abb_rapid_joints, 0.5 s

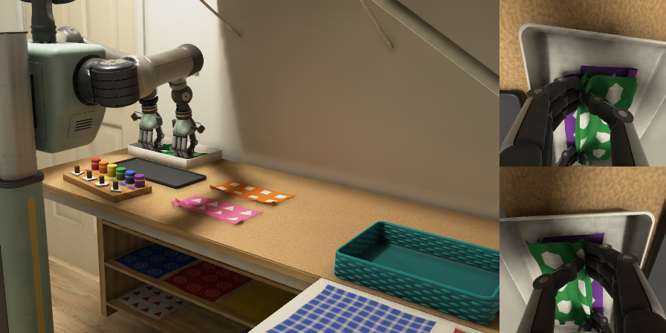R joints 98 -2 -118 57 -67 14 -24, 663 -11 811, 13 -1 -99, -99 7 -13, 0, tips 0 -6 143, 23 15 147, 0 12 147, -23 15 146. L joints 103 17 -126 72 -58 15 -37, 671 159 810, 13 -1 -99, 99 -7 13, 1, tips 0 6 142, 23 -14 147, 0 -13 147, -23 -14 147. Torso joints 647. Base. Camera -978 -1268 1373, 82 49 -28, 52 -85 3
T_ROB_R: MoveAbsJ [97.7,-1.8,-117.7,56.8,-66.8,14.5,-24.5], vmax, fine, tool0;
T_ROB_R: g_MoveTo 0.1;
T_ROB_R: Set_thumb [0.0,-6.2,143.0];
T_ROB_R: Set_index [23.0,14.6,146.8];
T_ROB_R: Set_middle [0.0,11.6,147.0];
T_ROB_R: Set_ring [-23.0,14.6,146.1];
T_ROB_L: MoveAbsJ [103.4,17.2,-125.9,72.2,-58.1,15.2,-36.6], vmax, fine, tool0;
T_ROB_L: g_MoveTo 1.1;
T_ROB_L: Set_thumb [0.0,6.3,142.3];
T_ROB_L: Set_index [23.0,-14.2,146.8];
T_ROB_L: Set_middle [0.0,-12.5,146.7];
T_ROB_L: Set_ring [-23.0,-14.3,146.6];
Set_torso [647.1];
Set_base [0.0,0.0,0.0];

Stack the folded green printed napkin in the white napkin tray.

T_ROB_R: MoveAbsJ [97.7,-2.2,-117.9,56.0,-67.4,15.5,-24.9], vmax, fine, tool0;
T_ROB_R: g_MoveTo 24.0;
T_ROB_R: Set_thumb [0.0,-24.3,145.6];
T_ROB_R: Set_index [23.0,17.6,146.8];
T_ROB_R: Set_middle [0.0,19.0,146.4];
T_ROB_R: Set_ring [-23.0,17.6,147.1];
T_ROB_L: MoveAbsJ [103.4,17.0,-125.8,71.6,-58.6,16.2,-36.9], vmax, fine, tool0;
T_ROB_L: g_MoveTo 24.3;
T_ROB_L: Set_thumb [0.0,24.5,145.4];
T_ROB_L: Set_index [23.0,-17.2,146.8];
T_ROB_L: Set_middle [0.0,-19.0,146.7];
T_ROB_L: Set_ring [-23.0,-17.3,146.6];
